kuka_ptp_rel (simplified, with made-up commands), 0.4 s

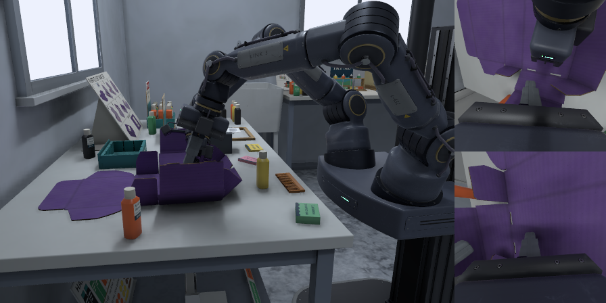R joints -15 54 0 77 11 35 8, 600 34 16, 21 49 -85, -1 -86 -50, 0. L joints 7 46 41 80 -64 64 -41, 606 96 106, 37 0 -93, -93 1 -37, 0. Torso joints 395. Base. Camera 663 909 353, -17 -95 -27, -98 18 0

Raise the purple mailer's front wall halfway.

R: PTP_REL {A1 -0.08, A2 -0.16, A3 -0.03, A4 0.08, A5 -0.01, A6 0.06, A7 0.07}
L: PTP_REL {A1 -4.03, A2 10.76, A3 -0.98, A4 -21.66, A5 -2.32, A6 1.97, A7 -10.51}
SET_torso({t1 -1.0})
